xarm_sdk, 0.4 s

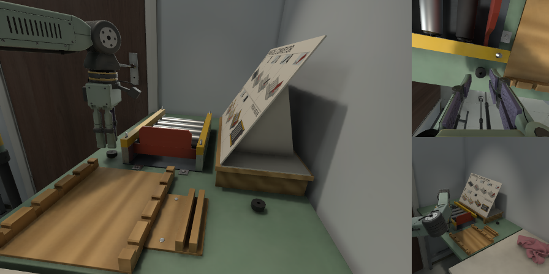R 624 39 53, 0 0 -100, 21 -98 0, 37. Base. Camera 932 -431 268, -10 93 -36, 99 13 7
arm.set_servo_cartesian([623.8, 38.6, 52.7, 179.9, 0.3, 11.9])
arm.set_gripper_position(259)
base.move(0.0, 0.0, 0.0)

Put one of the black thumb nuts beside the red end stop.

arm.set_servo_cartesian([624.6, 37.3, 16.1, 180.1, 0.1, 12.0])
base.move(0.1, -0.2, 0.0)
